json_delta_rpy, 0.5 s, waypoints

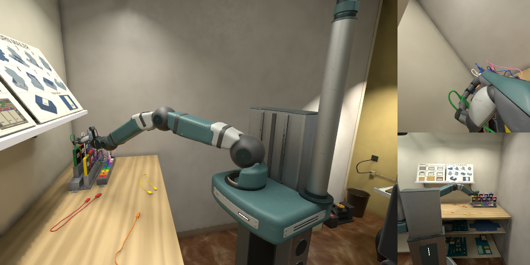R 595 -712 232, 94 -31 -17, -30 -95 4, 0, tips 18 36 106, 18 57 109, 6 45 63. Base. Camera 506 461 501, -48 -85 -20, -87 49 3

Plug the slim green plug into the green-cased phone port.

{"arm": {"position": {"x": -0.4, "y": -0.7, "z": -9.6}, "rotation": {"roll": 0.5, "pitch": -0.8, "yaw": -0.2}, "thumb": {"thumb_x": 0.6, "thumb_y": 6.7, "thumb_z": -2.9}, "index": {"index_x": 1.2, "index_y": -7.8, "index_z": -4.1}, "middle": {"middle_x": 0.0, "middle_y": 0.0, "middle_z": 0.2}}, "base": {"forward": 0.1, "left": 0.0, "turn_left": 0.1}}
